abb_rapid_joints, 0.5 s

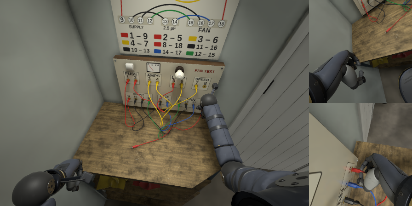R joints 17 18 11 83 -2 -82 125, 575 -465 88, 69 12 -72, -43 -73 -53, 0, tips 15 37 105, 19 54 107, 7 44 68, -10 40 60, -21 40 55. L joints -10 4 -6 139 0 -100 0, 357 195 160, -13 6 -99, -99 10 14, 7, tips 17 -31 106, 18 -63 108, 6 -43 74, -10 -41 66, -22 -39 59. Torso joints 814. Base. Head -18 46. Camera 123 -24 728, 67 -22 -71, -31 -95 0
T_ROB_R: MoveAbsJ [17.3,18.2,10.5,82.8,-1.9,-81.8,125.5], vmax, fine, tool0;
T_ROB_R: g_MoveTo 0.0;
T_ROB_R: Set_thumb [15.2,36.9,105.3];
T_ROB_R: Set_index [19.0,53.8,107.0];
T_ROB_R: Set_middle [6.5,44.0,68.2];
T_ROB_R: Set_ring [-9.5,39.9,60.5];
T_ROB_R: Set_little [-20.7,40.3,54.7];
T_ROB_L: MoveAbsJ [-9.6,3.9,-5.8,139.3,0.3,-100.5,0.4], vmax, fine, tool0;
T_ROB_L: g_MoveTo 6.7;
T_ROB_L: Set_thumb [17.0,-31.4,106.3];
T_ROB_L: Set_index [18.1,-63.0,108.2];
T_ROB_L: Set_middle [6.4,-43.2,74.2];
T_ROB_L: Set_ring [-9.7,-40.7,65.6];
T_ROB_L: Set_little [-21.6,-39.0,59.3];
Set_torso [814.4];
Set_base [0.0,0.0,0.0];
Set_head [-18.0,45.8];

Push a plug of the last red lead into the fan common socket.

T_ROB_R: MoveAbsJ [20.0,18.6,10.1,79.4,-2.0,-80.2,125.0], vmax, fine, tool0;
T_ROB_R: Set_thumb [20.2,54.9,95.3];
T_ROB_R: Set_index [22.9,36.8,96.1];
T_ROB_R: Set_middle [6.5,44.0,63.3];
T_ROB_R: Set_ring [-9.5,40.9,57.5];
T_ROB_R: Set_little [-20.7,40.4,52.0];
T_ROB_L: MoveAbsJ [-9.2,3.8,-6.0,138.6,0.1,-100.4,0.5], vmax, fine, tool0;
T_ROB_L: g_MoveTo 7.2;
T_ROB_L: Set_thumb [17.1,-31.4,106.4];
T_ROB_L: Set_index [18.1,-62.7,108.3];
T_ROB_L: Set_middle [6.4,-43.3,73.7];
T_ROB_L: Set_ring [-9.8,-40.8,65.4];
T_ROB_L: Set_little [-21.1,-38.9,58.9];
Set_base [0.1,0.0,0.0];
